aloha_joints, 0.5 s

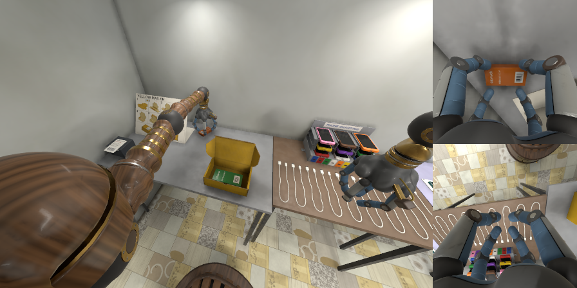R joints 67 108 -87 126 106 -81 13, 540 -289 1052, 0 0 -100, 71 71 0, 30, tips 0 -25 179, 25 0 179, 0 25 179, -25 0 179. L joints 29 81 -79 25 76 -86 23, 897 498 855, 0 0 -100, -89 -46 0, 87, tips 0 54 178, 53 0 178, 0 -53 178, -53 0 178. Torso joints 269. Base. Head 25 42. Camera 114 36 1520, 67 31 -67, 42 -91 0
[0.514, 1.407, -1.383, 0.435, 1.334, -1.497, 0.398, 0.45, 0.000, 0.054, 0.178, 0.053, 0.000, 0.178, 0.000, -0.053, 0.178, -0.053, 0.000, 0.178, 1.175, 1.889, -1.526, 2.200, 1.854, -1.415, 0.228, 0.15, 0.000, -0.025, 0.179, 0.025, 0.000, 0.179, 0.000, 0.025, 0.179, -0.025, 0.000, 0.179, 0.269, 0.000, 0.000, 0.000, 0.437, 0.734]

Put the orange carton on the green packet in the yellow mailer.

[0.485, 1.395, -1.377, 0.374, 1.327, -1.473, 0.368, 0.47, 0.000, 0.056, 0.179, 0.056, 0.000, 0.179, 0.000, -0.057, 0.179, -0.056, 0.000, 0.179, 1.175, 1.890, -1.526, 2.201, 1.854, -1.415, 0.228, 0.15, 0.000, -0.025, 0.179, 0.025, 0.000, 0.179, 0.000, 0.025, 0.179, -0.025, 0.000, 0.179, 0.269, 0.000, 0.000, 0.000, 0.437, 0.734]
